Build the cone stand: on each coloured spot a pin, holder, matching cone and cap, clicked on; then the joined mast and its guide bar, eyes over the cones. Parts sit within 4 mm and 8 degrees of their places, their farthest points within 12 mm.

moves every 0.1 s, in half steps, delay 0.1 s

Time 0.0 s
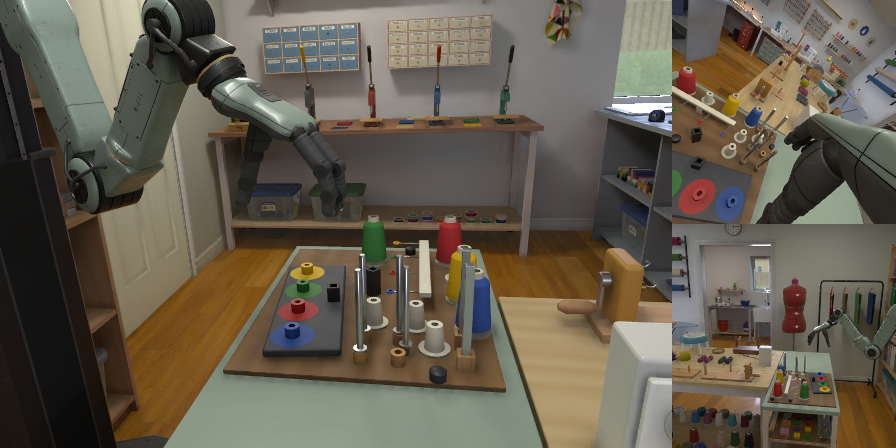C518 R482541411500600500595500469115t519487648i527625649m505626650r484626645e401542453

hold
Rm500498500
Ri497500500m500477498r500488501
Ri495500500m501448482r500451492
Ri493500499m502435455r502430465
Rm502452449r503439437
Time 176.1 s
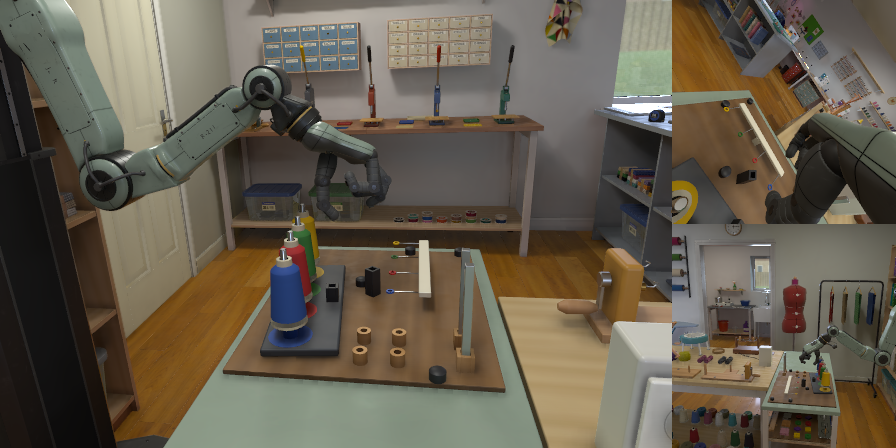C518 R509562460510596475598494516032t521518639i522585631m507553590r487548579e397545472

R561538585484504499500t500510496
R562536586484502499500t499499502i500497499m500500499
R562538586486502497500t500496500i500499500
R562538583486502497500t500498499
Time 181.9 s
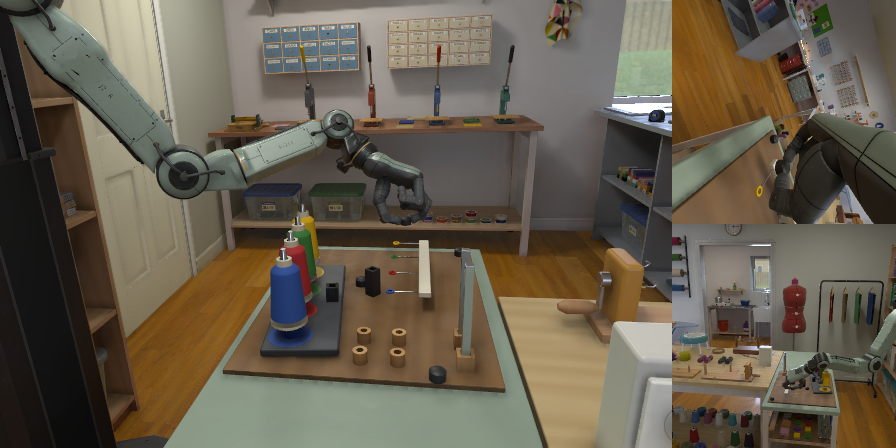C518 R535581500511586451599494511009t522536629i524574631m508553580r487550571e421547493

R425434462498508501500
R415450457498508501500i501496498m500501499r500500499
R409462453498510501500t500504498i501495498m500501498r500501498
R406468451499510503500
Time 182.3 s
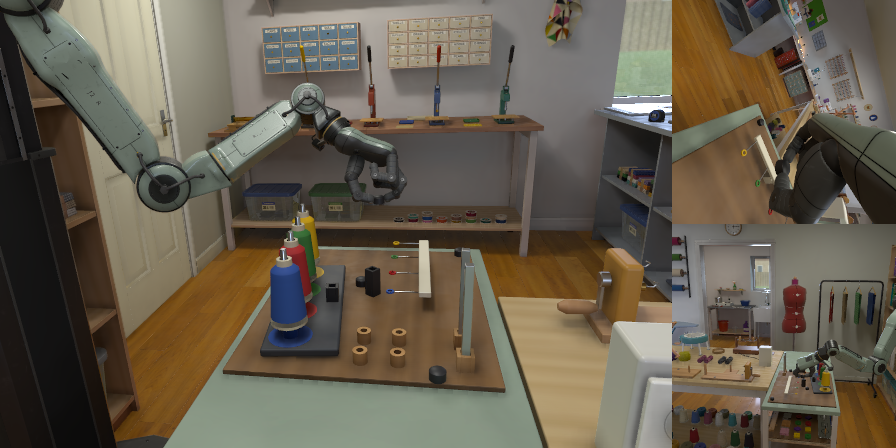C518 R521568493509587451600494507009t522536629i524574631m508553581r487550572e412552490

R407468452499510503500m500500498r500501498
R407470452498510504500
R408470454497510502500
R413472458498510501500
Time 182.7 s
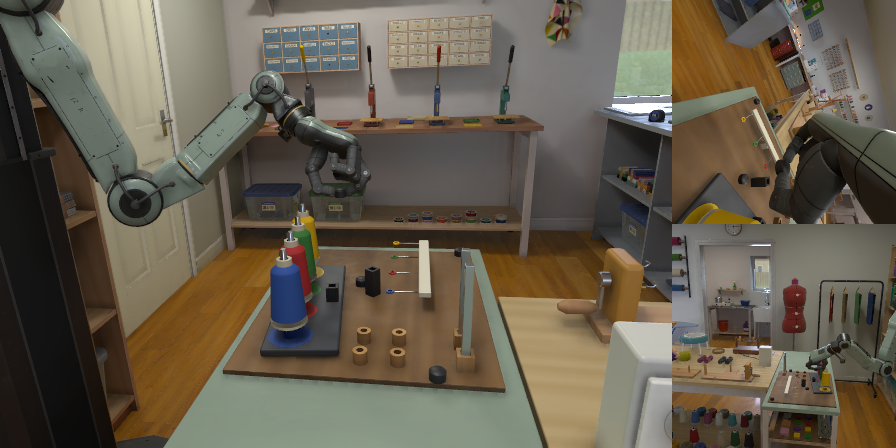C518 R499560481505587450600494500008t522536628i524574631m508553578r487551570e399558485

R422476461499508503500
R442490469499506503500
R465506481
R483512490t500503499i500496499
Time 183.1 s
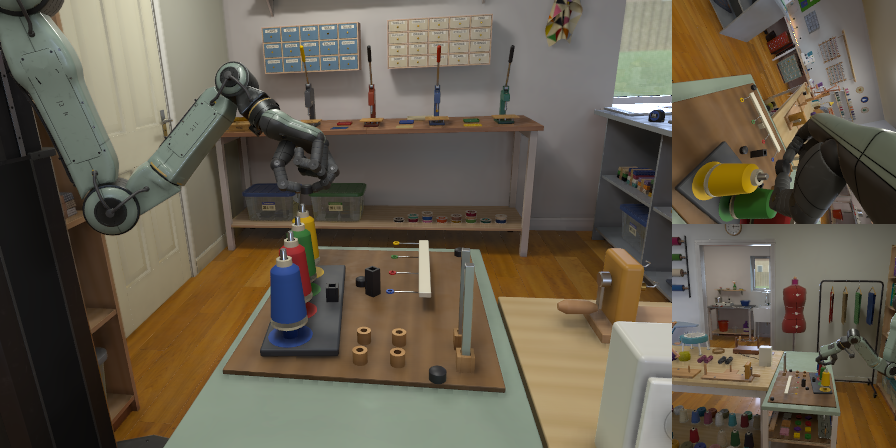C518 R484556473503587450600494496008t522536628i524574631m508553578r487551570e389560481

R495508496498502501500t500502499i500497499m500500501r500499501
R500504500498502501500m500500502r500499502
Rm500500503
Rr500500502
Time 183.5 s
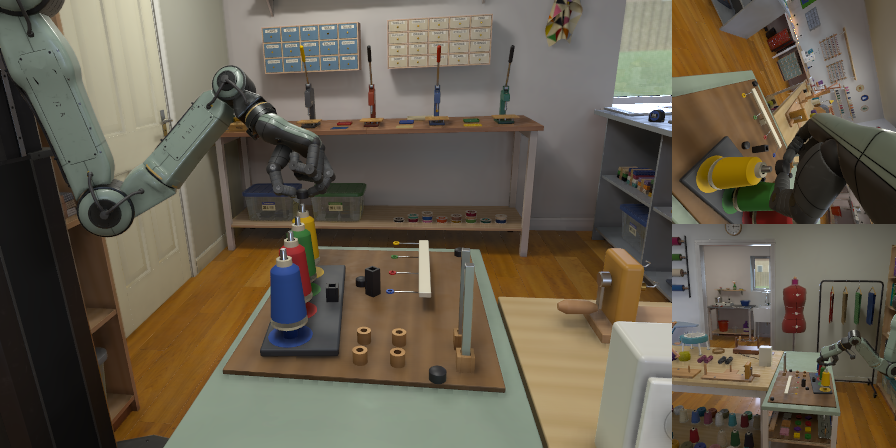C518 R483558472502586449600495495008t522536628i524574631m508553580r487550571e386561480

hold
hold
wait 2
R498510501
R497518502
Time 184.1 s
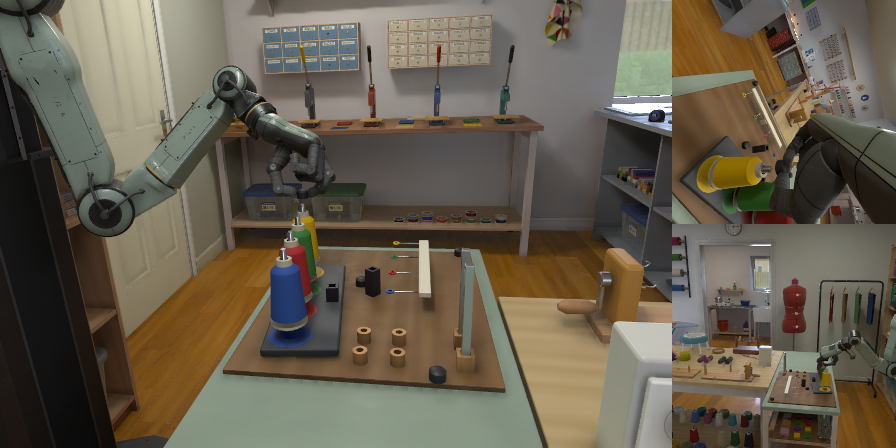C518 R483558472502586449600495494008t522536628i524574631m508553581r487550572e386561480

R498516501
R500510500
R500510500
R500512500
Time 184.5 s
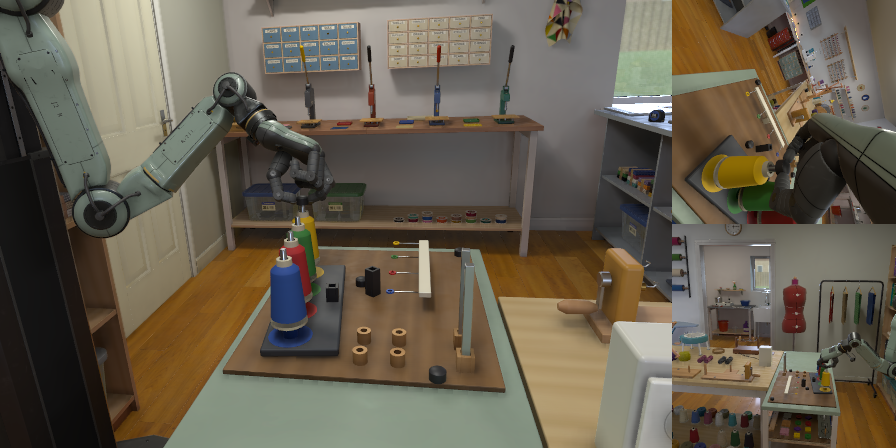C518 R482562473502586449600495494008t522536628i524574631m508553581r487550572e384561480

R501508497
R501506497
hold
hold
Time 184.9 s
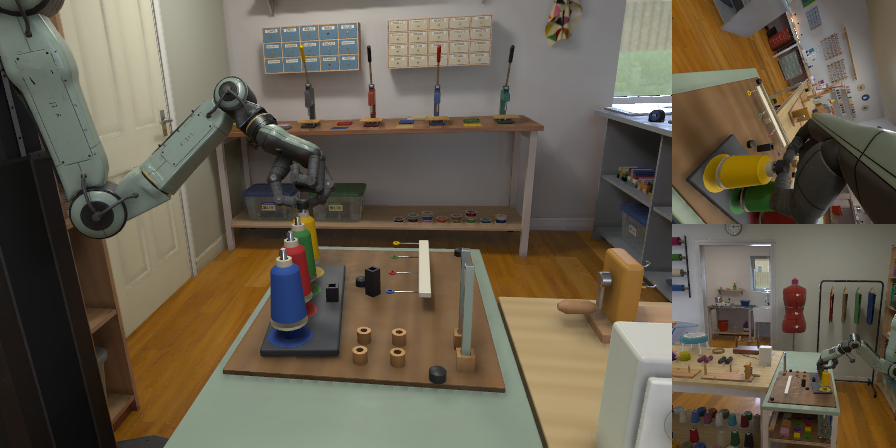C518 R482563472502586449600495494008t522536628i524574631m508553581r487550572e383561479

hold
Rt500501500i500498500
Rt501500500i500499500
Rt500499500i500501500
hold
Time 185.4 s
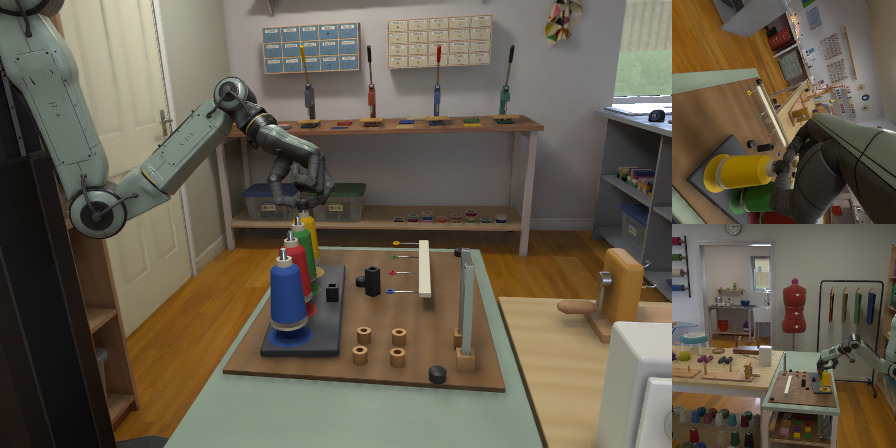C518 R482563472502586449600495494009t522536629i524575631m508553581r487550572e383561479

Rt500498500i500501500
Ri500501500
Rt500494500i499506499
Ri499507499m500499504r500499504
Rt500497500i499505499m500499506r500499505
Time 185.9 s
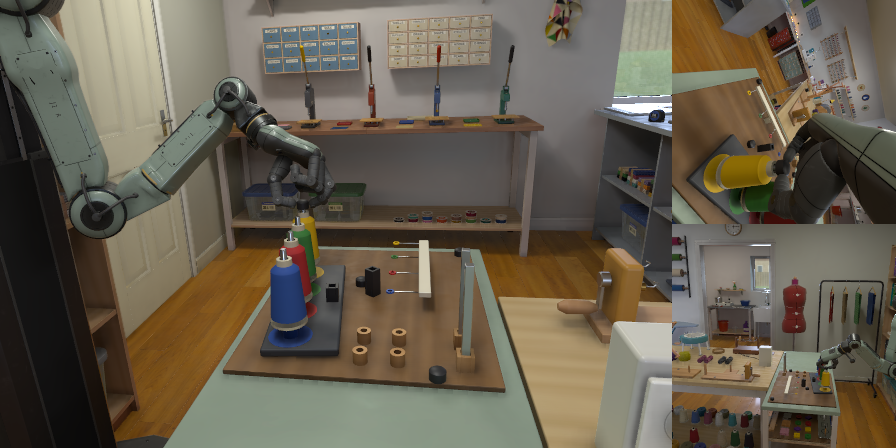C518 R482563472502586449600495494013t522533629i523577631m508553581r487550572e383561479

Rt500501500m500500506r500499505
R502492499500498500500m500500504r500499504
R503476498503496501500t500501500
R508468497506488501500m500500502
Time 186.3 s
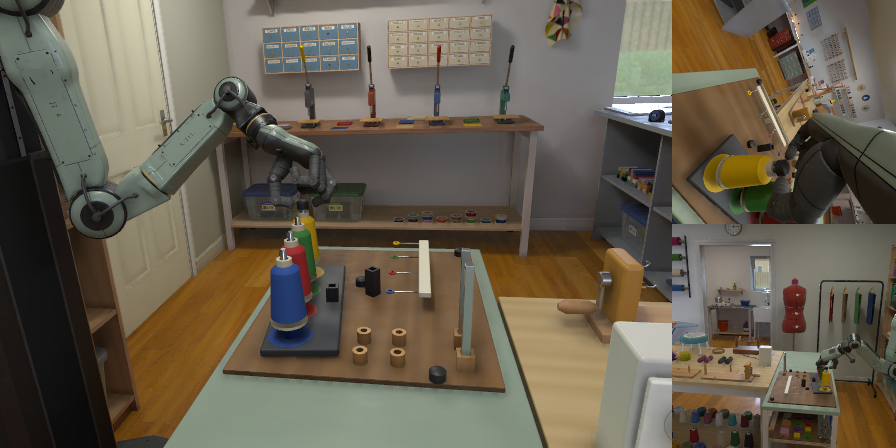C518 R483563472502586449600495495018t522530629i523582630m508553588r487549578e383561479

R514470495509478499500
R517480493512472499500
R520490491513468501500
R522498490514466503500
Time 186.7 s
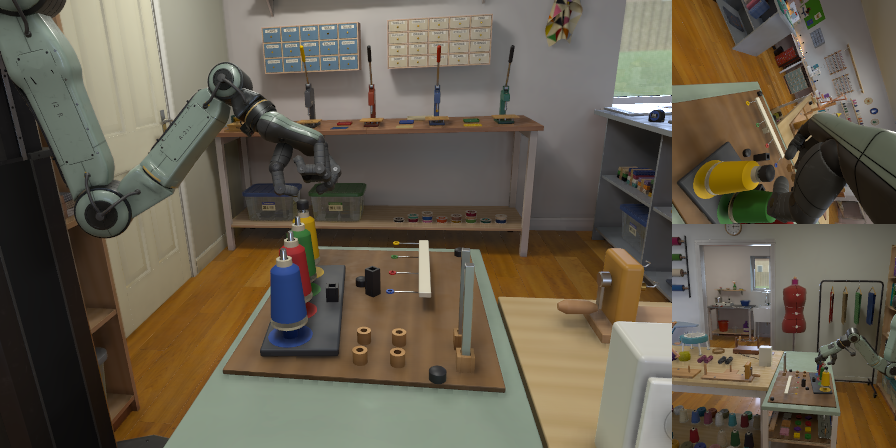C518 R486557472509589456599495509017t522531629i523582630m508552590r487548579e386561478

R523504491514468503500
R523508491514468503500
R523510491512466504500
R523512491512466504500
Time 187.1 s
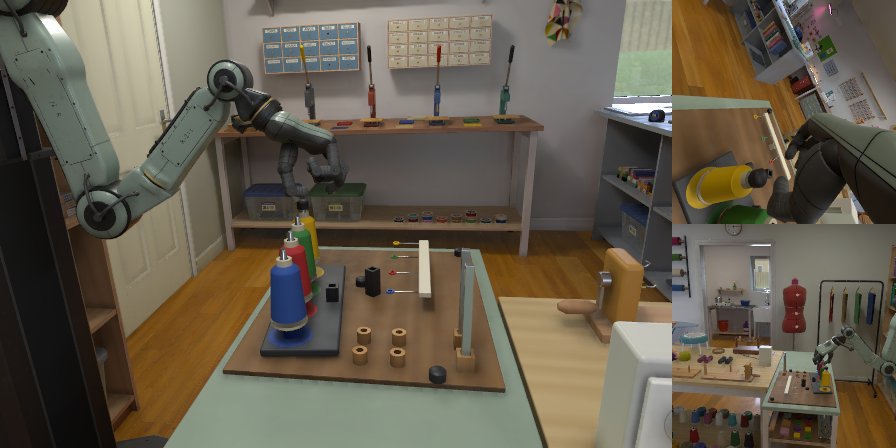C518 R491558471516593468594495534017t522531629i523582630m508553590r487548579e390560475

R523512491513468505500
R523512491512468506500
R524512493512466506500
R524516493513466508500
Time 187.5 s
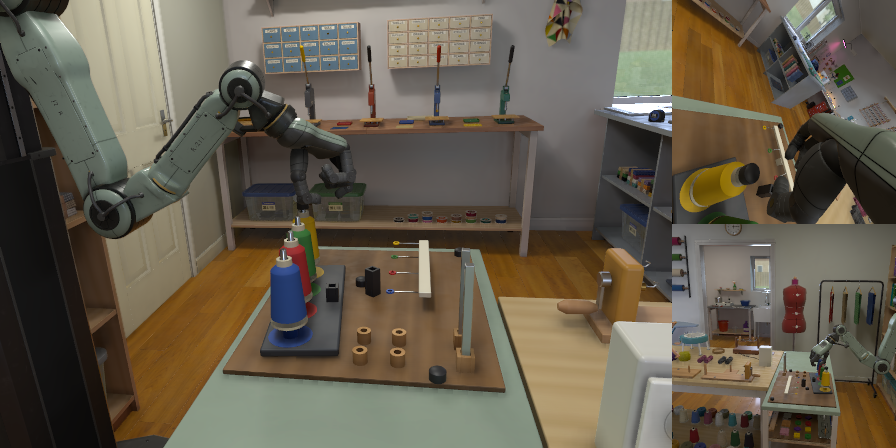C518 R496561469519596481583495556017t522531629i523582630m508553590r487548579e397559471

R525518490511466509500
R525520490510466510500
R526524492510468510500
R526530492510468510500
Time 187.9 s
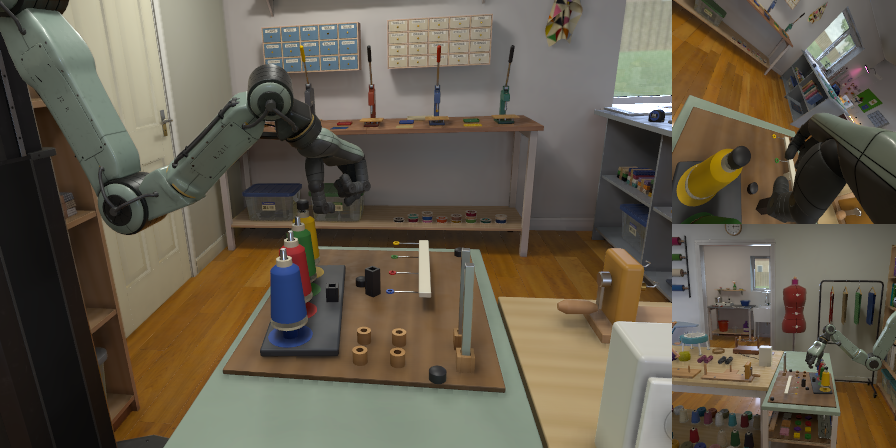C518 R502565468515599493565495576017t522531629i523582630m508553590r487548579e407555465

R525536495507466510500
R524546493507468510500
R524560493507470510500
R520570494504474509500
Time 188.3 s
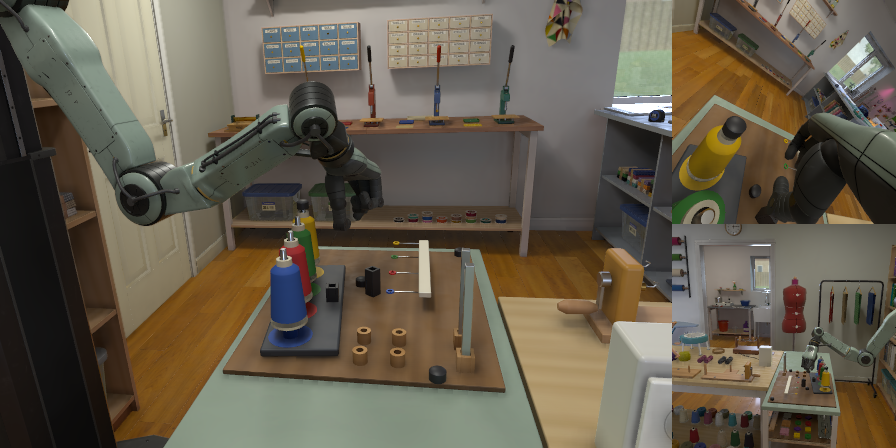C518 R507573467507600502545495589017t522531629i523582630m508553590r487548579e418549460

R512576497502482506500
R507570500501490502500
R503554501
R500534500
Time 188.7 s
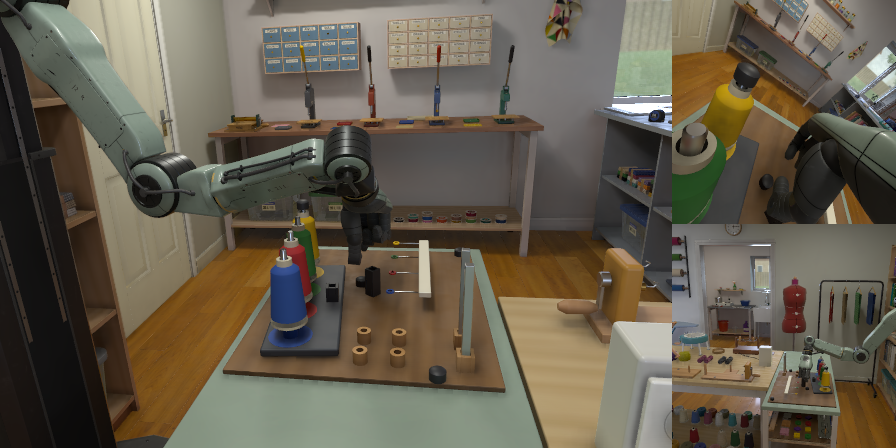C518 R510589467501600505531495595017t522531629i523582630m508553590r487548579e423546459

R499518498
R500508500
R500504500
hold
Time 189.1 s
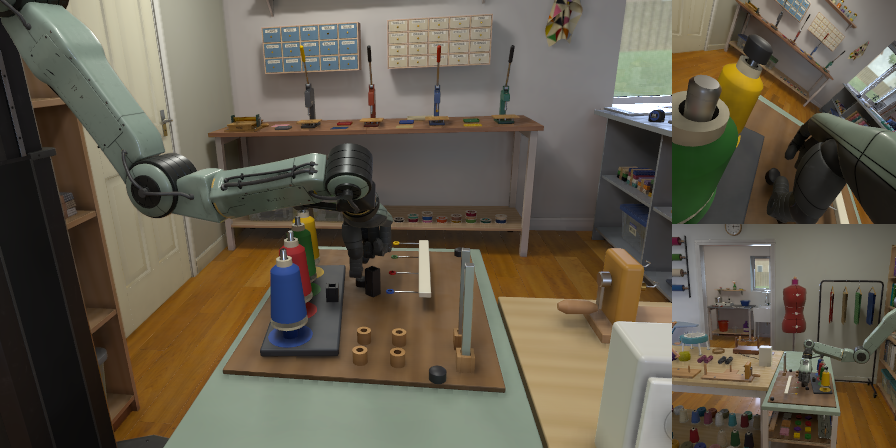C518 R510594467502600505531495595017t522531629i523582630m508552590r487548579e423546459

hold
R497512499
R497526499499500503500
R499534498
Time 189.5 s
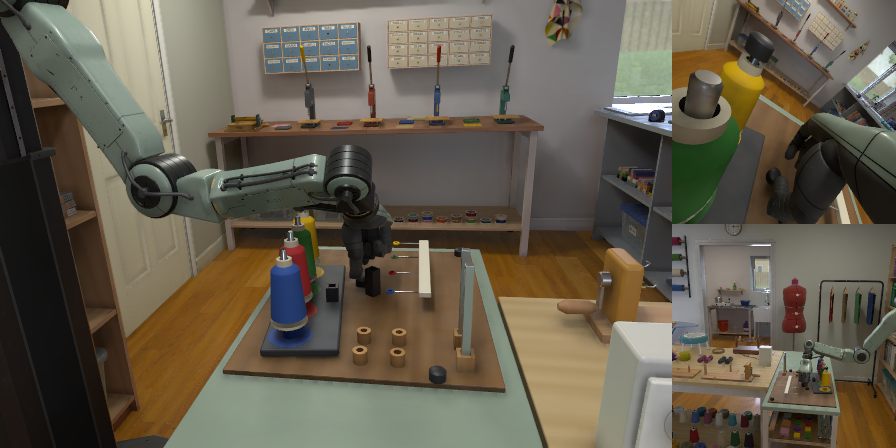C518 R510595467502600505531495595017t522531629i523582630m508553590r487548579e423546459

R500534500500500500500
R500524500
R500512500
hold
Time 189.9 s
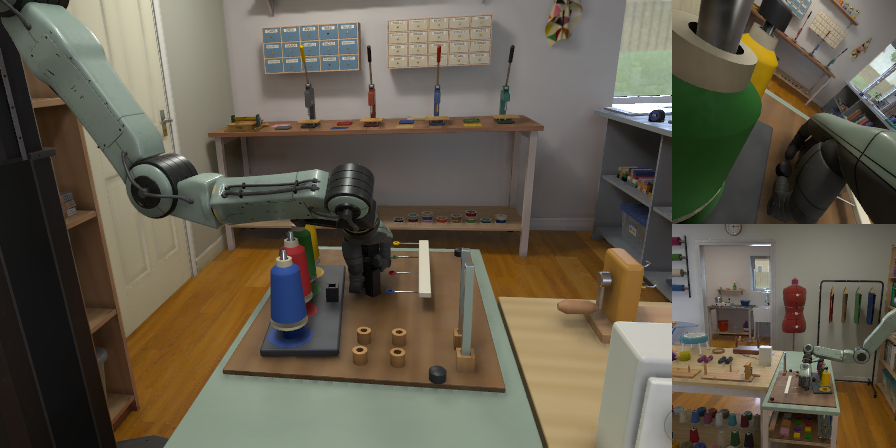C518 R510602466501600505531495595017t522531629i523582630m508553590r487548579e423546459

R500502500
hold
R500500500
Rt500501500i500498500
Rt500505500i501495500
hold
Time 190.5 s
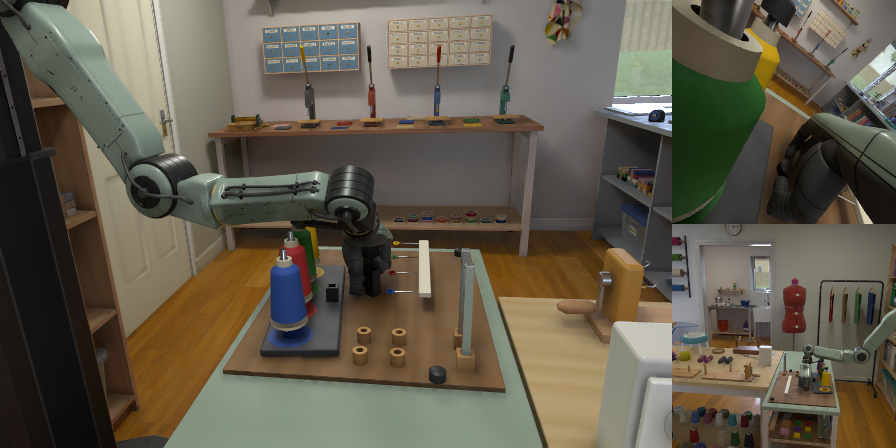C518 R510603466501600505531495595017t522531629i523582630m508553590r487548579e423546459

Ri501495500
Ri500495500
Rt500501500i500495500
Rt500498500i500500499
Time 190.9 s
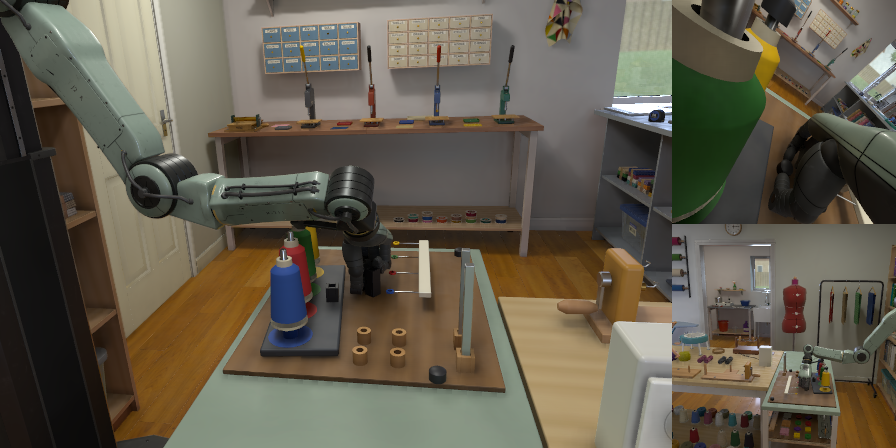C518 R510603466501600505531495595010t522536629i524576630m508552590r487548579e423546459

Rt500500499i500499499m500500498r500500498
Rt500502499i500499499m500499496r500500496
Rt500504499i500497500
Rm500500496r500500496
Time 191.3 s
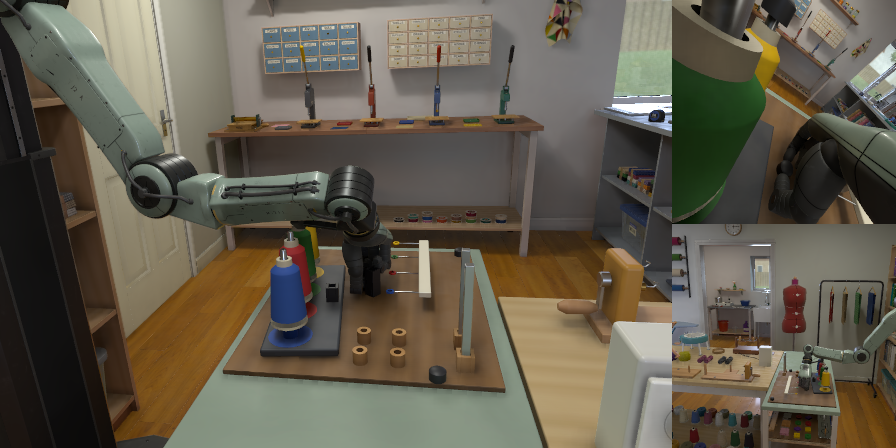C518 R510603466501600505531495595010t522535628i524575630m508552588r487548578e423546459

Ri501496499m500500496r500500497
Rt501503499m500500496r500500497
R500498500m500500496r500501497
R500484500i500496499m500500496r500501497
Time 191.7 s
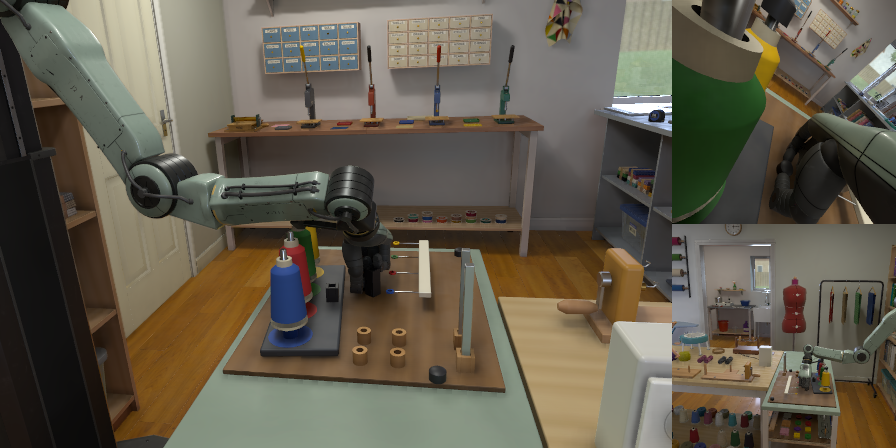C518 R510603466501600505531495595008t522536628i524574631m508552583r487548573e423546459

R500464500t500503499
R500438500m500501498r500501498
R497416499500502500500
R493402497500508500500
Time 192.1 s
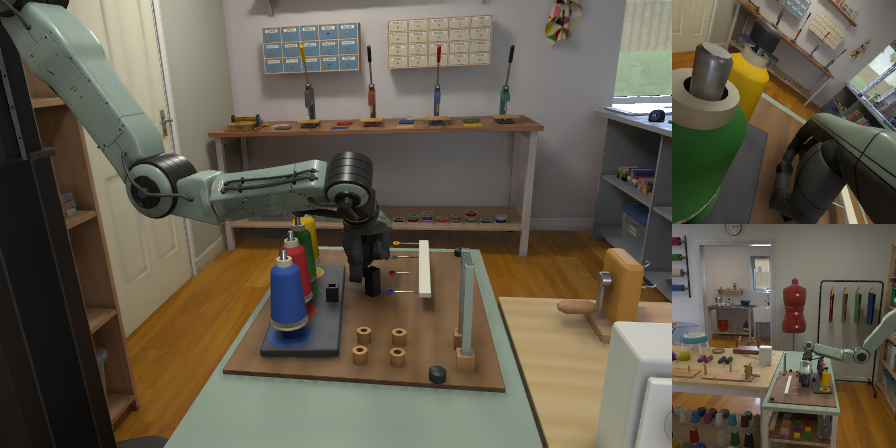C518 R510595466501600505531495595008t523536628i524574631m508552579r487550570e423546459

R487400495501514502500
R477408491501522502500
R470420489500532500500
R467438487501536502500
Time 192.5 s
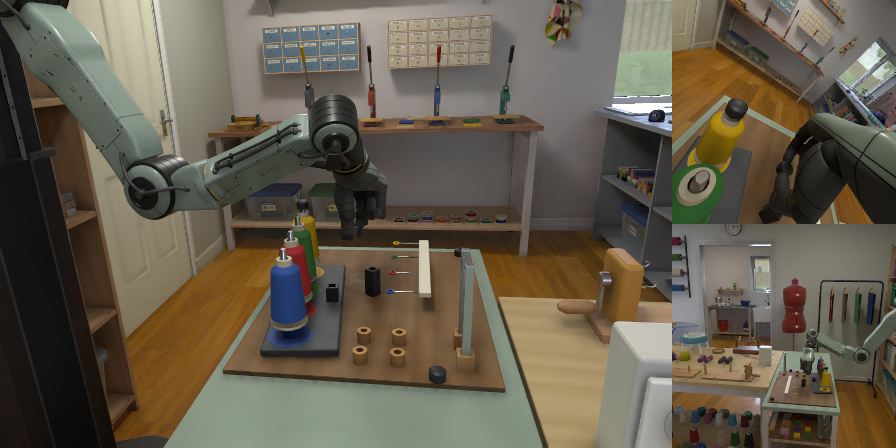C518 R507574465502600505541495591008t522536629i524574631m508553578r487550569e421547458

R467452487501536502500
R467466487501536502500
R467474487501536502500
R467478487500536500500
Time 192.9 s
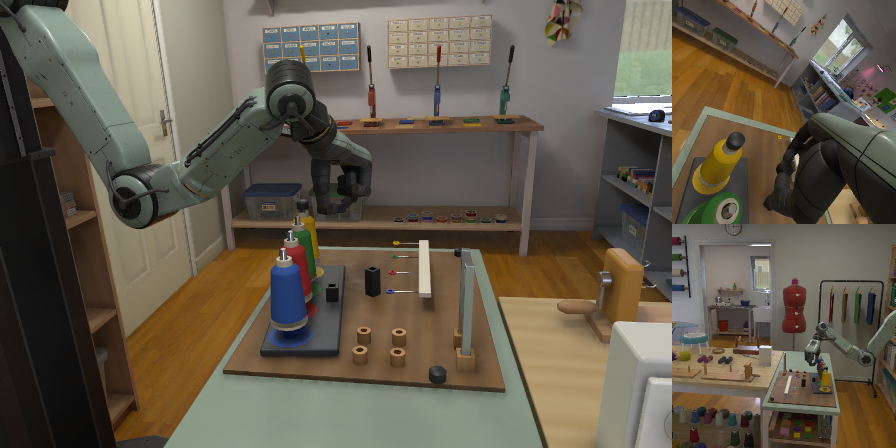C518 R500562462503600504564495576008t522536629i524574631m508553578r487550569e413551459

R467480487500536500500
R467482487500536500500
R468482488498536501500
R468482488498536501500
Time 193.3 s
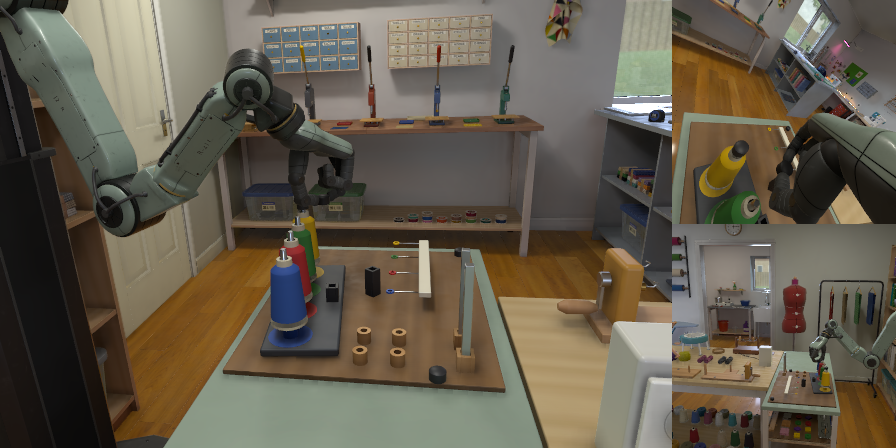C518 R492558459505600503583494555008t522536629i524574631m508553578r487550569e405555461

R469480487500536500500
R469484487500532500500
R473488489501528502500
R483500492499520503500
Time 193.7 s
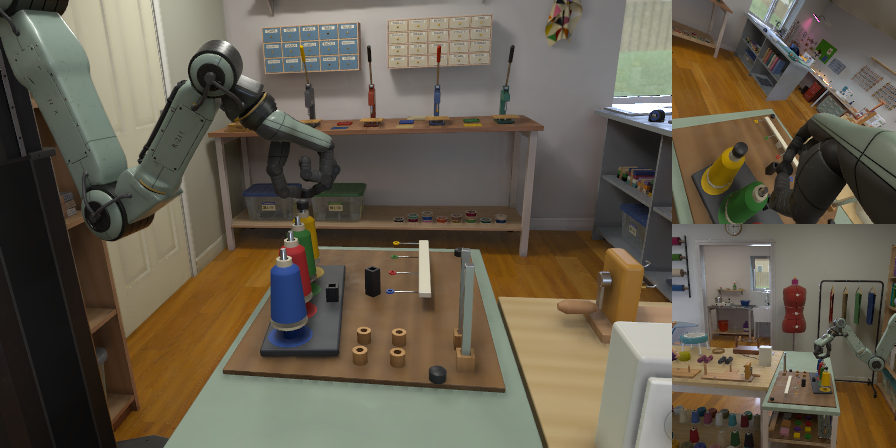C518 R486554456506600502594494534008t522536629i524574631m508553578r487550569e398558464

R489510495498514501500
R494510499
R497506499
R500504500
